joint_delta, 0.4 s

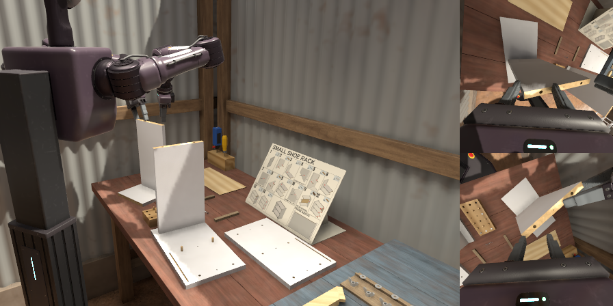R joints 107 32 -100 103 -69 7 33, 513 -45 390, 19 24 -95, 74 61 30, 42. L joints 106 29 -114 78 -63 37 -56, 552 99 353, -13 -38 -91, -31 -86 40, 66. Torso joints 842. Base. Camera -760 -897 711, 88 36 -31, 38 -92 1

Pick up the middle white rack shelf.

R564388423433470576828498 L498497497501499494501499 B500500500
